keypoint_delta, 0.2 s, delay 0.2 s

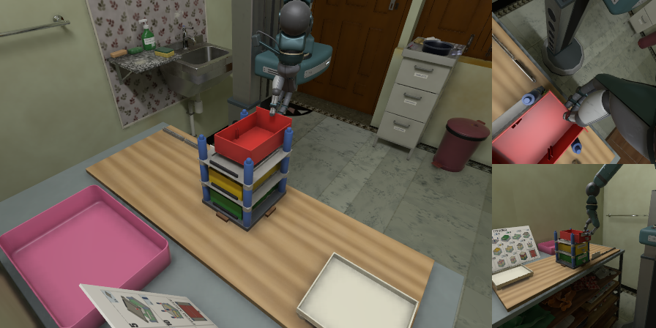R 85 398 723, -32 76 -56, 41 65 64, 4, tips 15 34 125, 24 54 125, 6 53 125. Base. Camera 1486, 1 63 78, 100 -2 0

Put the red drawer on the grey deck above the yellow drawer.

R495504491504505507500499502t499509498i500498499m500495498 B500500500
